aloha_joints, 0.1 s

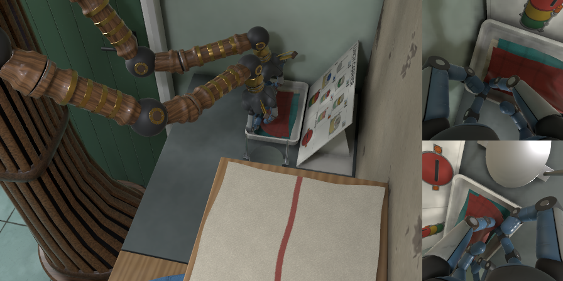R joints -10 45 -58 56 31 -75 -100, 723 191 873, 19 8 -98, -89 43 -14, 0, tips 0 -5 176, 34 0 132, 0 14 179, -34 0 132. L joints -16 23 34 81 -20 -84 129, 744 382 874, 21 20 -96, 83 -55 7, 0, tips 0 2 174, 34 0 132, 3 -15 179, -34 0 132. Torso joints 541. Base. Camera 760 -1027 2155, -13 65 -75, 99 13 -6
[-0.280, 0.396, 0.588, 1.408, -0.347, -1.469, 2.258, 0.00, 0.000, 0.002, 0.174, 0.034, 0.000, 0.132, 0.003, -0.015, 0.179, -0.034, 0.000, 0.132, -0.169, 0.791, -1.005, 0.969, 0.533, -1.301, -1.737, 0.00, 0.000, -0.005, 0.176, 0.034, 0.000, 0.132, 0.000, 0.014, 0.179, -0.034, 0.000, 0.132, 0.541, 0.000, 0.000, 0.000]

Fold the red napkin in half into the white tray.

[-0.284, 0.380, 0.591, 1.414, -0.341, -1.471, 2.258, 0.00, 0.000, -0.001, 0.172, 0.034, 0.000, 0.132, 0.001, -0.007, 0.175, -0.035, 0.000, 0.132, -0.169, 0.779, -1.009, 0.979, 0.529, -1.306, -1.730, 0.00, 0.000, 0.001, 0.172, 0.034, 0.000, 0.132, 0.000, 0.000, 0.171, -0.034, 0.000, 0.132, 0.541, 0.000, 0.000, 0.000]
